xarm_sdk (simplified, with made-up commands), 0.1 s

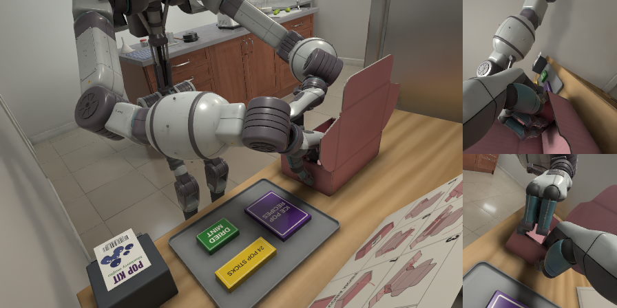R 791 -92 917, 8 13 -99, -1 99 13, 4, tips 22 49 151, 29 74 155, 6 74 155. L 741 -79 952, 42 -32 -85, 13 95 -29, 0, tips 47 -84 122, 30 -57 79, 8 -50 80. Base. Camera 1120 -558 1363, -68 49 -54, 65 75 -14
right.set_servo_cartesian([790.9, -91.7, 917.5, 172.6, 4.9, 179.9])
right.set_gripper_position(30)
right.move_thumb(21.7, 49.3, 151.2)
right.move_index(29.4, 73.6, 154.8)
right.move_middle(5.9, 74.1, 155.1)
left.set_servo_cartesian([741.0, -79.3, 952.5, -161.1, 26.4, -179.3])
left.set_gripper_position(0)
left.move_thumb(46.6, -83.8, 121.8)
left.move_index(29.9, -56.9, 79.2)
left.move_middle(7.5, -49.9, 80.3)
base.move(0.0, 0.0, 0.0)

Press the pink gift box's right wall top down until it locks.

right.set_servo_cartesian([792.2, -91.7, 918.4, 172.6, 4.7, 180.0])
right.set_gripper_position(27)
right.move_thumb(21.7, 48.3, 151.2)
right.move_index(29.3, 74.6, 154.8)
right.move_middle(5.9, 75.1, 155.1)
left.set_servo_cartesian([743.6, -75.6, 929.0, -162.3, 28.3, -180.2])
left.move_thumb(43.6, -72.8, 133.8)
left.move_index(28.8, -56.4, 77.3)
left.move_middle(7.5, -49.9, 80.2)
